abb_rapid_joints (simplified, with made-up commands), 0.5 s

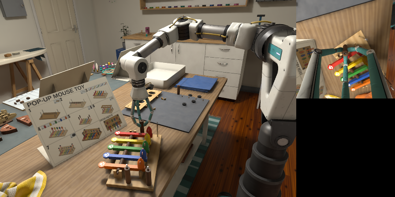R joints 100 29 -114 87 -81 70 114, 550 -71 90, -1 1 -100, -50 87 1, 13, tips 0 -15 198, 12 6 199, -10 5 199. Torso joints 338. Base. Camera 313 690 612, 23 -87 -44, -97 -23 -4
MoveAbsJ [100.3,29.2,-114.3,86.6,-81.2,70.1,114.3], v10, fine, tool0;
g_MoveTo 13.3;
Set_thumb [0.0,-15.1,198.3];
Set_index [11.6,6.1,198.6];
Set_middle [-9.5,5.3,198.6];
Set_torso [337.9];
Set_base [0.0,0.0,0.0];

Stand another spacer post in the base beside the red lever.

MoveAbsJ [99.4,28.6,-116.2,86.0,-81.6,67.7,114.3], v40, fine, tool0;
g_MoveTo 0.0;
Set_thumb [0.0,-2.4,194.1];
Set_index [-2.5,-4.4,192.6];
Set_middle [3.7,-6.1,191.9];
